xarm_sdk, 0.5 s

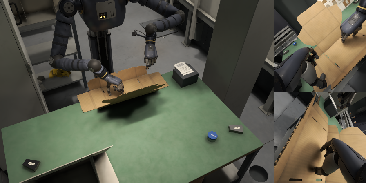R 518 -118 17, 29 -8 -95, 31 95 2, 38, tips 11 10 124, 14 83 126, 6 44 72, -10 41 64, -21 40 58. L 469 105 107, 3 -17 -99, -94 34 -8, 35, tips 15 -12 111, 15 -81 112, 6 -43 74, -10 -41 66, -21 -39 59. Base. Camera 1567 -478 1150, -63 30 -71, 43 90 0
right.set_servo_cartesian([518.2, -118.2, 16.8, 179.0, 17.3, 161.6])
right.set_gripper_position(341)
right.move_thumb(10.8, 9.7, 124.2)
right.move_index(13.5, 82.8, 126.0)
right.move_middle(6.2, 43.6, 72.1)
right.move_ring(-10.1, 40.9, 64.2)
right.move_little(-21.5, 39.6, 58.1)
left.set_servo_cartesian([468.5, 104.7, 107.4, -175.2, -8.4, -110.5])
left.set_gripper_position(309)
left.move_thumb(15.0, -12.5, 110.8)
left.move_index(15.1, -81.5, 111.6)
left.move_middle(6.3, -43.3, 74.0)
left.move_ring(-9.7, -40.6, 66.0)
left.move_little(-21.3, -39.2, 59.5)
base.move(0.0, 0.0, 0.0)

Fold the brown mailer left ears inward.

right.set_servo_cartesian([518.5, -121.2, 1.9, 180.1, 16.3, 161.8])
right.set_gripper_position(439)
right.move_thumb(15.0, 3.0, 124.4)
right.move_index(14.6, 90.6, 125.9)
right.move_middle(6.2, 43.6, 72.3)
right.move_ring(-10.1, 40.9, 63.8)
right.move_little(-21.1, 39.7, 57.8)
left.set_servo_cartesian([500.2, 155.4, 111.4, -180.0, -12.2, -104.5])
left.set_gripper_position(332)
left.move_thumb(15.3, -11.0, 112.6)
left.move_index(15.2, -83.2, 114.0)
left.move_ring(-9.7, -40.6, 66.1)
left.move_little(-21.2, -39.4, 59.2)
